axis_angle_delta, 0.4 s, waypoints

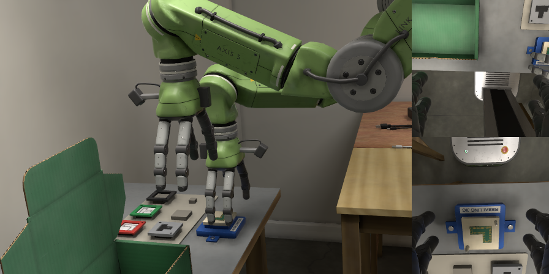R 359 -39 58, 0 0 -100, 0 100 0, 114, tips 18 -65 148, 18 66 147, -18 66 148, -18 -66 148. L 352 175 217, 0 0 -100, 0 -100 0, 126, tips 18 74 147, 18 -74 147, -18 -74 147, -18 74 147. Base. Camera 18 953 495, 35 -90 -26, -94 -33 -9

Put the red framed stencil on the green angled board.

right position: 0.5 0.1 0.1; rotation: 0.68 0.73 0.05 0.4; gripper: 12.6; thumb: 0.0 -0.7 -0.1; index: 0.0 0.6 -0.1; middle: 0.0 0.7 -0.1; ring: 0.0 -0.7 -0.1
left position: 0.0 0.0 0.0
base: 0.0 0.0 0.0
